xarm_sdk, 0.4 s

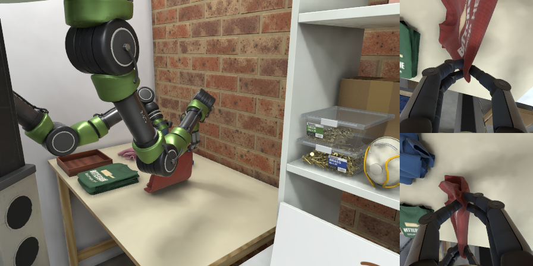R 630 -288 180, 10 4 -99, -49 -87 -9, 0, tips 0 -14 144, 12 3 146, -12 3 146. L 513 -193 180, 0 0 -100, -42 -91 0, 3, tips 0 11 145, 12 -10 146, -12 -8 146. Base. Camera -552 -565 587, 95 18 -27, 19 -98 0
right.set_servo_cartesian([629.5, -287.6, 180.3, -174.8, -3.9, -29.9])
right.set_gripper_position(2)
right.move_thumb(0.0, -14.3, 144.0)
right.move_index(11.5, 3.0, 146.1)
right.move_middle(-11.5, 3.2, 146.5)
left.set_servo_cartesian([512.9, -192.6, 179.8, 179.9, -0.1, -25.1])
left.set_gripper_position(19)
left.move_thumb(0.0, 11.0, 144.9)
left.move_index(11.5, -9.8, 145.5)
left.move_middle(-11.5, -8.0, 146.1)
base.move(0.0, 0.0, 0.0)

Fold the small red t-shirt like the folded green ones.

right.set_servo_cartesian([630.1, -288.2, 225.1, -174.8, -3.9, -29.9])
right.set_gripper_position(0)
right.move_thumb(0.0, 15.6, 126.7)
right.move_index(11.5, -21.1, 131.7)
right.move_middle(-11.5, -21.8, 131.2)
left.set_servo_cartesian([512.8, -192.8, 224.9, 179.8, -0.1, -25.2])
left.set_gripper_position(0)
left.move_thumb(0.0, -19.8, 125.7)
left.move_index(11.5, 13.1, 134.3)
left.move_middle(-11.5, 16.2, 132.9)
